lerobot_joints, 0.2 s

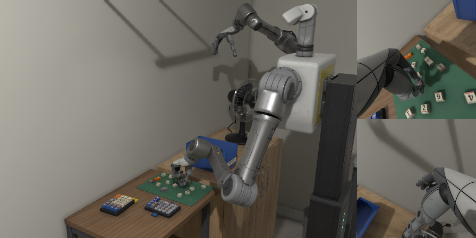R joints 76 77 -35 134 83 -101 76, 535 -258 1382, 0 0 -100, 100 -6 0, 104, tips 9 -10 133, 25 112 135, 7 113 135, -11 113 131. L joints 3 29 -40 115 0 -69 42, 500 185 840, 0 1 -100, -99 15 0, 3, tips 16 -37 134, 17 -65 135, 7 -48 74, -11 -44 66. Torso joints 860. Base. Camera -365 1536 1647, 52 -80 -30, -83 -55 1
{"right_j1.pos": 75.8, "right_j2.pos": 76.6, "right_j3.pos": -34.7, "right_j4.pos": 134.5, "right_j5.pos": 83.1, "right_j6.pos": -101.3, "right_j7.pos": 75.5, "right_grip.pos": 100, "right_thumb_x.pos": 8.8, "right_thumb_y.pos": -10.0, "right_thumb_z.pos": 133.1, "right_index_x.pos": 24.9, "right_index_y.pos": 112.3, "right_index_z.pos": 134.9, "right_middle_x.pos": 6.5, "right_middle_y.pos": 112.7, "right_middle_z.pos": 135.3, "right_ring_x.pos": -11.4, "right_ring_y.pos": 113.2, "right_ring_z.pos": 131.3, "left_j1.pos": 3.2, "left_j2.pos": 29.1, "left_j3.pos": -39.9, "left_j4.pos": 115.3, "left_j5.pos": 0.1, "left_j6.pos": -68.6, "left_j7.pos": 41.5, "left_grip.pos": 3, "left_thumb_x.pos": 16.3, "left_thumb_y.pos": -36.8, "left_thumb_z.pos": 134.3, "left_index_x.pos": 17.2, "left_index_y.pos": -64.7, "left_index_z.pos": 135.5, "left_middle_x.pos": 7.3, "left_middle_y.pos": -47.7, "left_middle_z.pos": 74.0, "left_ring_x.pos": -10.8, "left_ring_y.pos": -43.6, "left_ring_z.pos": 66.2, "t1.pos": 859.9, "forward.pos": 0.0, "left.pos": 0.0, "turn_left.pos": 0.0}

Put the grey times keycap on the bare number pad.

{"right_j1.pos": 75.9, "right_j2.pos": 76.6, "right_j3.pos": -34.7, "right_j4.pos": 134.4, "right_j5.pos": 83.1, "right_j6.pos": -101.3, "right_j7.pos": 75.5, "right_grip.pos": 100, "right_thumb_x.pos": 8.8, "right_thumb_y.pos": -9.9, "right_thumb_z.pos": 133.1, "right_index_x.pos": 24.9, "right_index_y.pos": 112.2, "right_index_z.pos": 134.9, "right_middle_x.pos": 6.5, "right_middle_y.pos": 112.7, "right_middle_z.pos": 135.4, "right_ring_x.pos": -11.4, "right_ring_y.pos": 113.0, "right_ring_z.pos": 131.4, "left_j1.pos": 6.0, "left_j2.pos": 44.9, "left_j3.pos": -41.3, "left_j4.pos": 117.0, "left_j5.pos": 21.0, "left_j6.pos": -54.0, "left_j7.pos": 26.0, "left_grip.pos": 0, "left_thumb_x.pos": 16.2, "left_thumb_y.pos": -42.2, "left_thumb_z.pos": 132.8, "left_index_x.pos": 17.0, "left_index_y.pos": -60.6, "left_index_z.pos": 133.9, "left_middle_x.pos": 7.2, "left_middle_y.pos": -47.6, "left_middle_z.pos": 73.4, "left_ring_x.pos": -10.8, "left_ring_y.pos": -44.6, "left_ring_z.pos": 65.1, "t1.pos": 859.3, "forward.pos": -0.1, "left.pos": 0.0, "turn_left.pos": 0.0}
